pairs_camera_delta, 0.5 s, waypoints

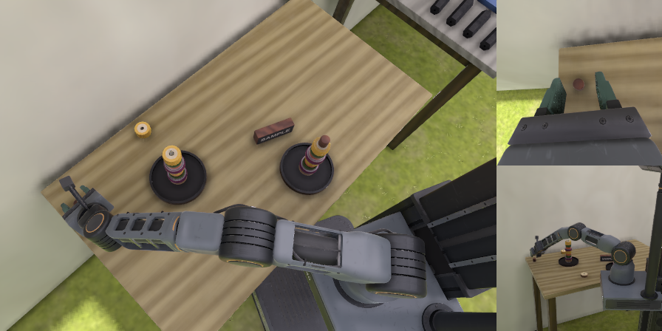R -431 90 924, -65 -28 70, 64 -71 31, 51. Base. Camera 1000, 8 -36 -93

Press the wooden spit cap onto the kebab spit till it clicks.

position x=-14 y=+5 z=+22 rotation rx=-0.2 ry=-0.6 rz=+0.1 | base forward=+0 left=+0 turn_left=+0.0
